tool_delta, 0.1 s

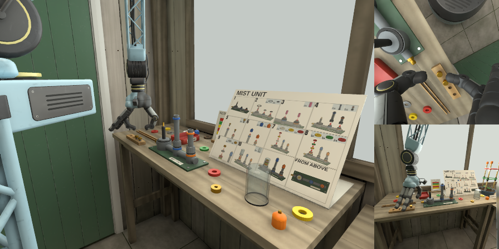R -224 231 908, -1 100 -1, -100 -1 -3, 40, tips 0 -33 158, 30 124 157, 0 30 160, -30 118 163. Camera 312, 0 23 97, 100 1 0

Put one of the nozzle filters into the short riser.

R476510513500499470501t500500499i500500500m500500500r500507494
